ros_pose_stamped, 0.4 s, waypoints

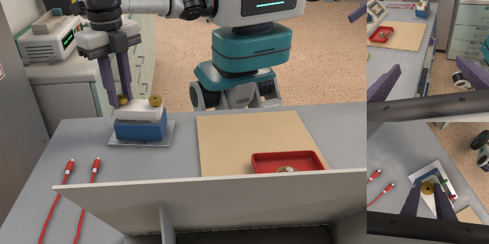R 398 -540 103, 0 0 -100, -44 90 0, 29. L 451 110 188, -9 -82 -56, -100 4 9, 128. Camera 1065 -589 449, -80 24 -55, 32 95 -6
right_pose: {position: {x: 0.3983, y: -0.5402, z: 0.1031}, orientation: {x: 0.223, y: -0.975, z: 0.000, w: 0.001}}
right_gripper: {position: 0.0286}
left_pose: {position: {x: 0.4506, y: 0.1103, z: 0.1879}, orientation: {x: 0.625, y: -0.624, z: 0.295, w: 0.364}}
left_gripper: {position: 0.1280}

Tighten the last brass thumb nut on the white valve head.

right_pose: {position: {x: 0.3983, y: -0.5403, z: 0.1033}, orientation: {x: 0.176, y: -0.984, z: -0.001, w: 0.001}}
right_gripper: {position: 0.0187}
left_pose: {position: {x: 0.4506, y: 0.1104, z: 0.1877}, orientation: {x: 0.625, y: -0.624, z: 0.295, w: 0.364}}
